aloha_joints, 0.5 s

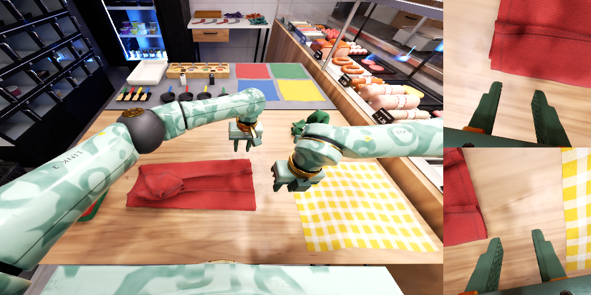R joints 97 52 -107 136 -130 92 57, 333 -189 918, 0 2 -100, 1 -100 -2, 35. L joints 84 -8 -89 57 110 -104 -81, 507 -78 892, -1 1 -100, -1 100 1, 36. Torso joints 322. Base. Head 0 52. Camera 148 0 1351, 62 0 -78, 0 -100 0
[1.467, -0.144, -1.548, 0.993, 1.918, -1.821, -1.412, 0.32, 1.698, 0.908, -1.867, 2.375, -2.274, 1.608, 1.003, 0.31, 0.322, 0.000, 0.000, 0.000, 0.002, 0.901]

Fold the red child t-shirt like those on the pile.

[1.391, -0.329, -1.580, 0.710, 1.832, -1.774, -1.520, 0.32, 1.502, 0.701, -1.878, 2.295, -2.445, 1.526, 1.220, 0.31, 0.322, 0.000, 0.000, 0.000, 0.005, 0.901]
